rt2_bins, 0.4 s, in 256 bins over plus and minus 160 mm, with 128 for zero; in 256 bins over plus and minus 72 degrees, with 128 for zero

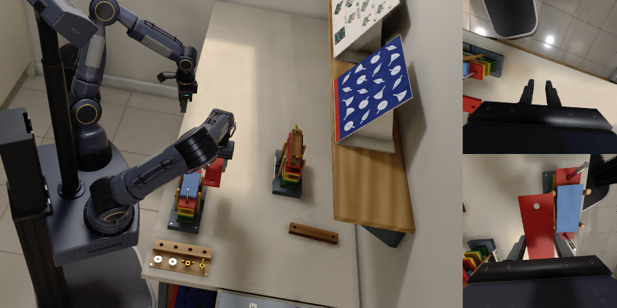R 450 -78 198, 1 0 -100, -88 48 -1, 55. L 430 202 242, 0 0 -100, 26 96 0, 24. Base. Camera -122 -1137 1535, 35 59 -72, 91 -39 13

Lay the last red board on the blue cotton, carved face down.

0 71 122 147 128 128 127 162 128 128 128 128 128 128 200 128 128 128
